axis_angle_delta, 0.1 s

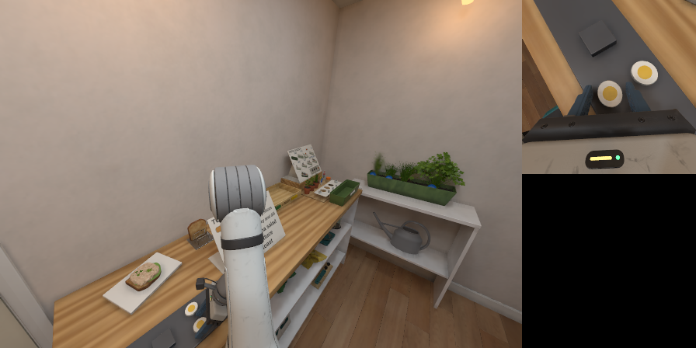R 387 -54 926, 31 53 -79, 87 -50 0, 55. Base. Camera -13 81 1597, 63 -69 -35, -74 -67 0

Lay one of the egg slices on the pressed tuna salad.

position: -0.1 0.0 0.1; rotation: -0.68 -0.67 0.30 0.1; gripper: 5.4
base: 0.0 0.0 0.0
